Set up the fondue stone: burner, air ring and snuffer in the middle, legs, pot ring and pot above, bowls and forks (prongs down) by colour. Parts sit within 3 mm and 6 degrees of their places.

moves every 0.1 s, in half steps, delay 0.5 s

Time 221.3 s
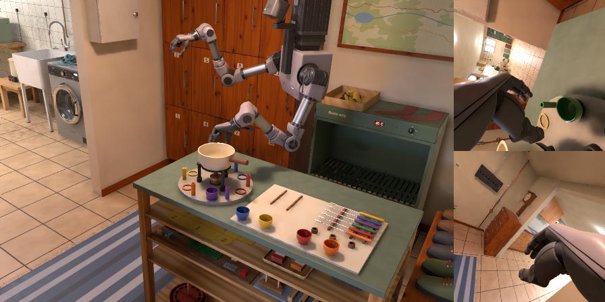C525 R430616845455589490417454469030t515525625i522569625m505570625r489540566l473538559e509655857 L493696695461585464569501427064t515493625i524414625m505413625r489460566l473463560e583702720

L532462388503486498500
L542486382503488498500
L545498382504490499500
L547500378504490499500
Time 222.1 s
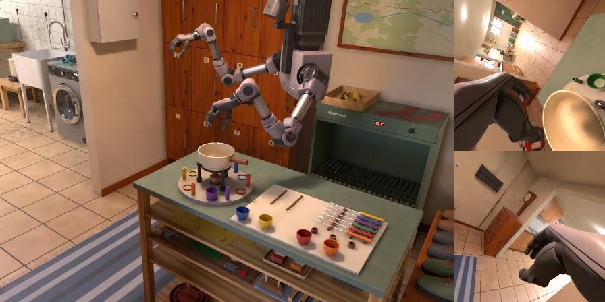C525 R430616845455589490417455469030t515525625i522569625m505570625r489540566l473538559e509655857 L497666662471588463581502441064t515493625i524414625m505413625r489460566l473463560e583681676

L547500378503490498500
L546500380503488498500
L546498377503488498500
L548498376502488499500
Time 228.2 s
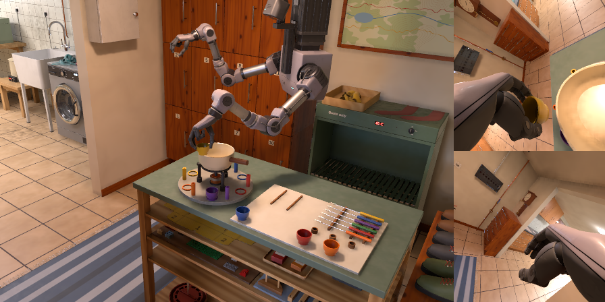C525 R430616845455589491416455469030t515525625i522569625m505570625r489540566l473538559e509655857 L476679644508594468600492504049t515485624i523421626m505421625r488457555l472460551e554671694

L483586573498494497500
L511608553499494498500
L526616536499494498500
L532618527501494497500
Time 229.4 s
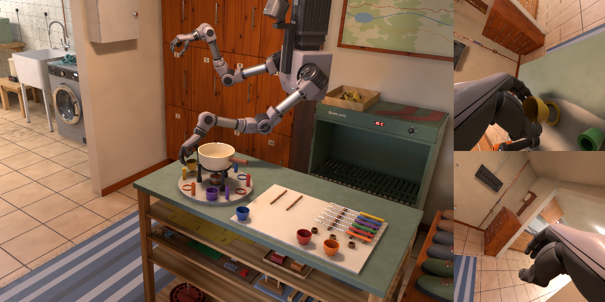C525 R430616845455589490416455469030t515525625i522569625m505570625r489540566l473538559e509655857 L464722683517593469598488516049t515485624i523421626m505421625r488457555l472460551e555684727

hold
hold
L501500497503500501500
L502504496
L502508499503500501500
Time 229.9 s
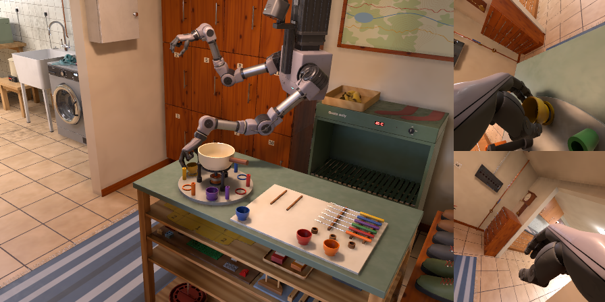C525 R430616845455589490416455469030t515525625i522569625m505570625r489540566l473538559e509655857 L464724683517593469598488517049t515485624i523421626m505421625r488457555l472460551e555684727

L498510501
L496506501
L497502499499500506500
L503502501500500514500
L507504500502500518500
L509504499503500515500
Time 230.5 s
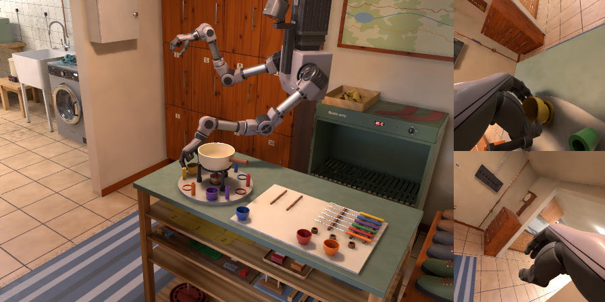C525 R430616845455589490416455469030t515525625i522569625m505570625r489540566l473538559e509655857 L465725683516594471598488516049t515485624i523421626m505421625r488457555l472460551e555685726

L506502498501500509500
L503502501
hold
L500500500
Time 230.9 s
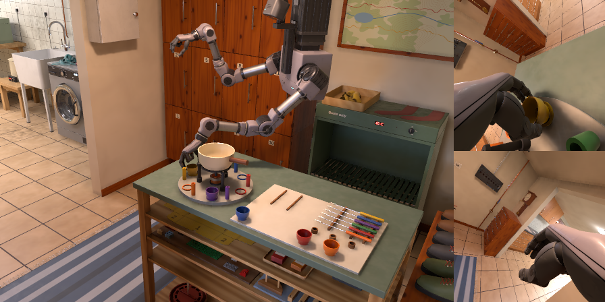C525 R430616845455589490416455469030t515525625i522569625m505570625r489540566l473538559e509655857 L465726683510595471598495516049t515486624i523421626m505422625r488457555l472460551e559688727

hold
hold
Lt502486498i499507499m500505499
L500500500500498500500t501495500i500502500m500502500
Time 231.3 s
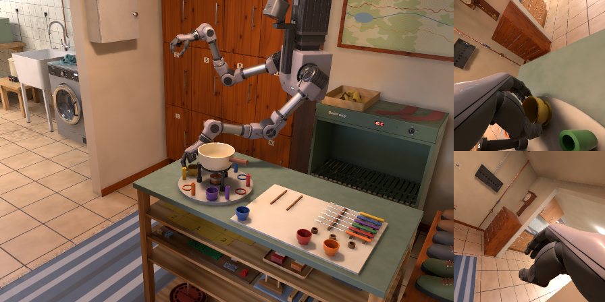C525 R430616845455589490416455469030t515525625i522569625m505570625r489540566l473538559e509655857 L465727683505596471599500516049t515486624i523421626m505422625r488457555l472460551e561690727

Lt500501500i500499500m500499500
hold
Lt500501500i500499500m500499500
Lm500499500
Lt500503500i500497500m500497500
Lt500505500i501495500m500495500r500501503l500501502
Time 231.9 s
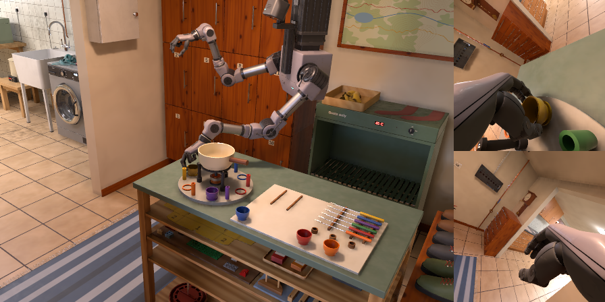C525 R430616845455589490416455469030t515525625i522569625m505570625r489540566l473538559e509655857 L466727682505596471599500517051t516487624i523420626m505421626r488457555l472460551e561690727

Lt500504500m500495500r500501505l500502505
Lr500501505l501502505
L500496500r500501505l500501505
L500476500r500501505l500500504
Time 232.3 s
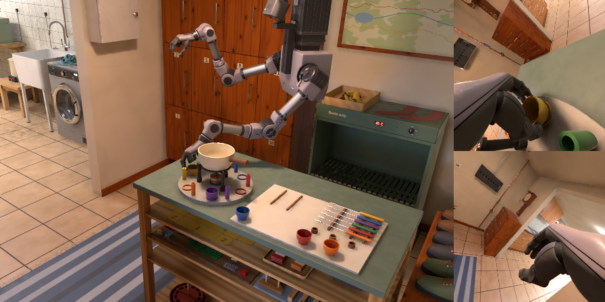C525 R430616845455589490416455469030t515525625i522569625m505570625r489540566l473538559e509655857 L466727682505596471598500517055t515489624i524419626m505419625r488457555l472460551e561690727

L495454496t500501500i500499500m500499500r500502504
L484442475504496502500r500501503
L472438449508492505500
L458434425509486506500r500500501
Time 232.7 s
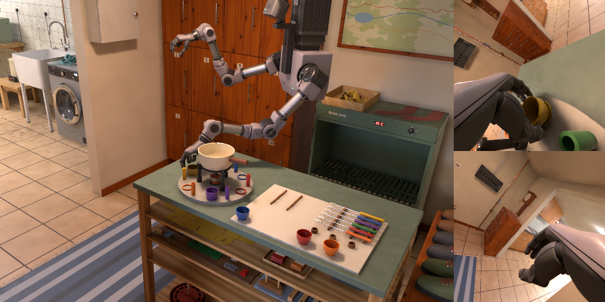C525 R430616845455589490416455469030t515525625i522569625m505570625r489540566l473538559e509655857 L466726682505596471598500517063t515492624i524414626m505414625r488458561l473462557e561690727

L449432411510482508500
L450432401513480508500
L462436394513478508500
L487450384514478510500
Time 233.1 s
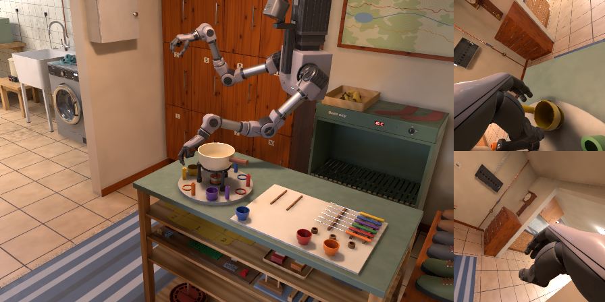C525 R430616845455589490416455469030t515525625i522569625m505570625r489540566l473538559e509655857 L462715677504597474598501520065t515493624i524414626m505413625r489460566l473462559e556685723

L515464380514478510500
L544482381511478510500
L560494387511480510500
L569502390511480510500
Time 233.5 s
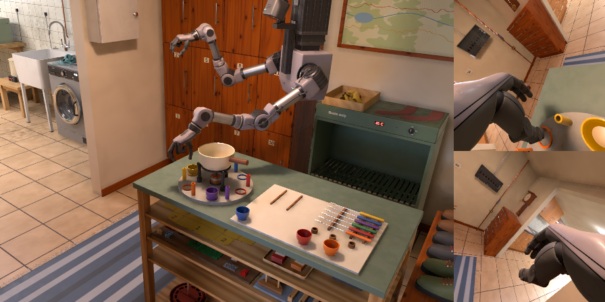C525 R430616845455589490417454469030t515525625i522569625m505570625r489540566l473538559e509655857 L452701656502599483594504535065t515493624i524414626m505413625r489460566l473462559e545667707

L570498388511480510500
L572500386513480508500
L571500389513480508500
L574504394510480508500
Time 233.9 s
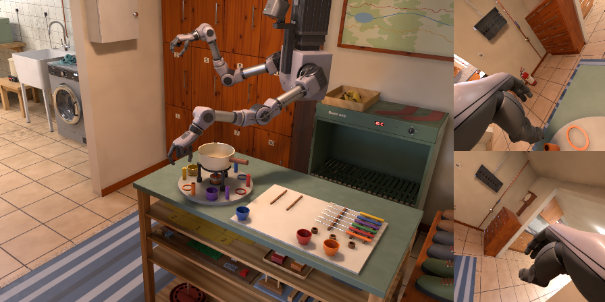C525 R430616845455589490417455469030t515525625i522569625m505570625r489540566l473538559e509655857 L460696631497600493586506550065t515493624i524413626m505413625r489460566l473462559e548660692

L582510399511480510500
L593526423513478508500
L606542443513476508500
L611558473513478508500
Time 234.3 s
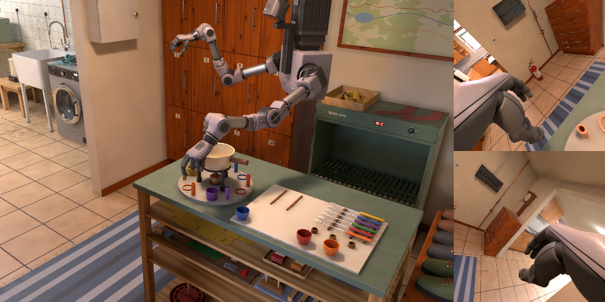C525 R430616845455589490417455469030t515525625i522569625m505570625r489540566l473538559e509655857 L475696607490600502577506563065t515493624i524413626m505413625r489460566l473462559e556656678

L611564494513480508500
L606566509513482508500
L600564511513484508500
L572556508509488506500
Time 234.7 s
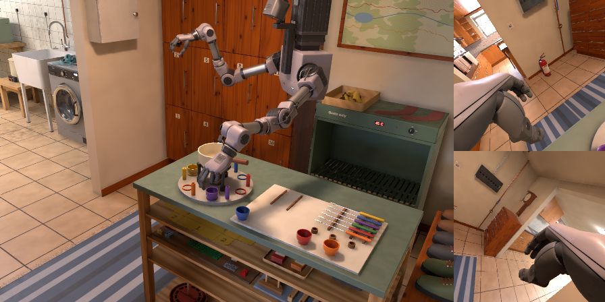C525 R430616845455589490417455469030t515525625i522569625m505570625r489540566l473538559e509655857 L495701590483598509565505575065t515493624i524413626m505413625r489460566l473462559e570659667

L545548504505492504500
L518530502
L506514501
hold
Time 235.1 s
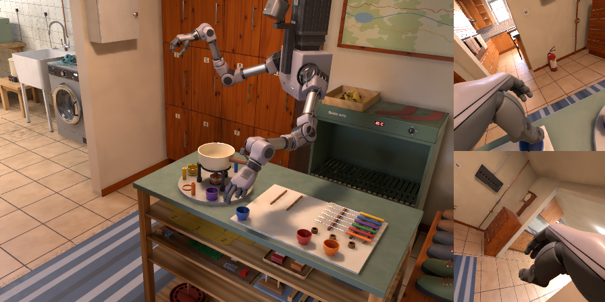C525 R430616845455589490416455469030t515525625i522569625m505570625r489540566l473538559e509655858 L518715590475596514554501584065t515493624i524413626m505413625r489460566l473462559e601673663

L500502500
hold
hold
L500516500
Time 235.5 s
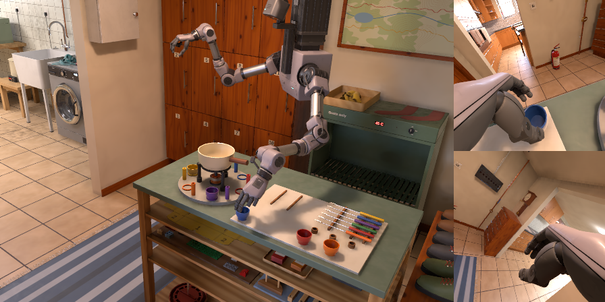C525 R430616845455589490416455469030t515525625i522569625m505570625r489540566l473538559e509655857 L524722591473595516551500586065t515493624i524413626m505413625r489460566l473462559e608675663

L502530499t500498500i500501500m500502500
L502536499t500495500i500504500m500505500
L500530500t500492500i499508500m500508500
L500518500t500490500i499510500m500510500
L500508500t500491500i500504500m500505500
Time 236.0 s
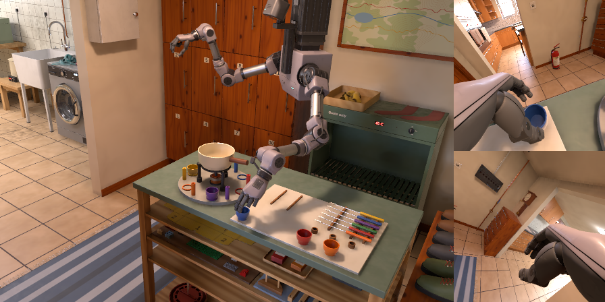C525 R430616845455589490416455469030t515525625i522569625m505570625r489540566l473538559e509655857 L524723591473595516551500586065t515493624i524413626m505413625r489460566l473462559e608676663

Lt500498500i500501500m500501500
Lt500491499i500503499m500503499r500500498l500500499
Lt501484498i500507499m500507498r500500497l500500497
L500502500502500499500t501483497i499508499m500508498r500500497
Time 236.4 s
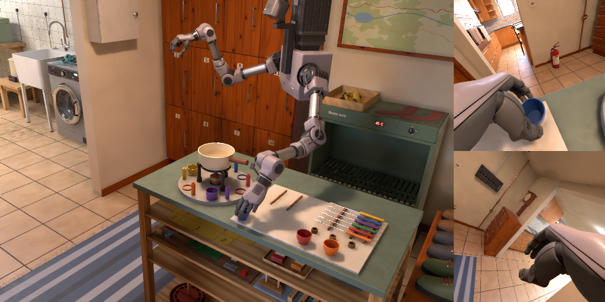C525 R430616845455589490416455469030t515525625i522569625m505570625r489540566l473538559e509655857 L524729591473595516551500586052t515487625i523420626m505421626r489460566l473462559e605677665

Lt501482497i499509499m500510498r500500497l500500498
Lr500500497l500500498
L501498502r500500497l500500498
L501486502t500482497r500500497l500500498
L500470500
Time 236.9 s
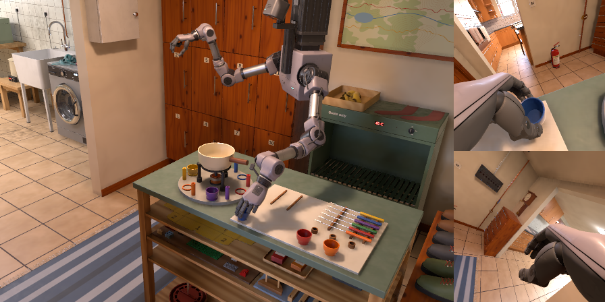C525 R430616845455589490416455469030t515525625i522569625m505570625r489540566l473538559e509655857 L524729591473595516551500586050t515486624i523421625m505421625r489460564l473462557e605677665

L499464498r500499497l500499498
L500468500
L500482500
Lt502482498r500499499l500499498
